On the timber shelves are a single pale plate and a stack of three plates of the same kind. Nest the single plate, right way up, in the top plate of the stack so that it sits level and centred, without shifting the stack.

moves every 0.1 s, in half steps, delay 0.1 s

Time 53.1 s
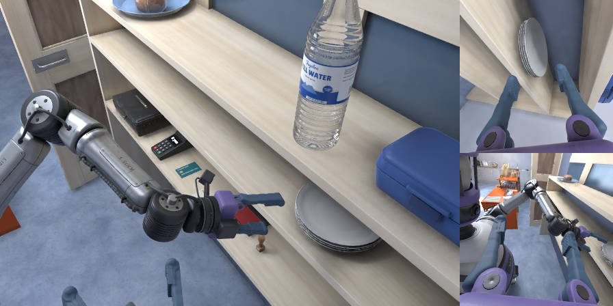C541 R464601309456518588589517542100e515666256 L518647372589535530533406511066e408613406

done
